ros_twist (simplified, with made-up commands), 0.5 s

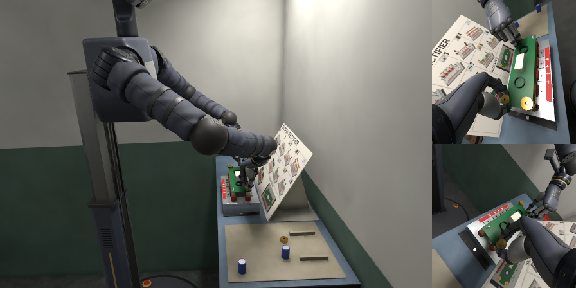R 453 -33 956, 0 -1 -100, -39 92 -1, 17, tips 15 30 124, 23 62 125, 6 63 125, -10 41 58, -22 41 52. L 444 184 957, 0 1 -100, -61 79 1, 17, tips 15 -31 124, 24 -62 125, 6 -64 125, -9 -41 58, -21 -41 52. Base. Camera 369 -1039 1475, -3 95 -32, 100 2 -4

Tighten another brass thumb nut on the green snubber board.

right_twist: {linear: {x: -0.002, y: -0.001, z: -0.001}, angular: {x: 0.00, y: 0.00, z: -1.37}}
right_gripper: {position: 0.003}
right_thumb: {thumb_x: 0.000, thumb_y: 0.000, thumb_z: 0.000}
right_index: {index_x: 0.000, index_y: 0.000, index_z: 0.000}
right_middle: {middle_x: 0.000, middle_y: 0.000, middle_z: 0.000}
right_ring: {ring_x: 0.000, ring_y: 0.002, ring_z: -0.002}
right_little: {little_x: -0.001, little_y: 0.002, little_z: -0.002}
left_twist: {linear: {x: 0.003, y: 0.001, z: 0.000}, angular: {x: 0.00, y: -0.01, z: -1.29}}
left_gripper: {position: 0.002}
left_thumb: {thumb_x: 0.000, thumb_y: 0.000, thumb_z: 0.000}
left_index: {index_x: 0.000, index_y: 0.000, index_z: 0.000}
left_middle: {middle_x: 0.000, middle_y: 0.000, middle_z: 0.000}
left_ring: {ring_x: -0.001, ring_y: -0.004, ring_z: -0.003}
left_little: {little_x: -0.001, little_y: -0.002, little_z: -0.002}
cmd_vel: {linear: {x: 0.000, y: 0.000}, angular: {z: 0.000}}
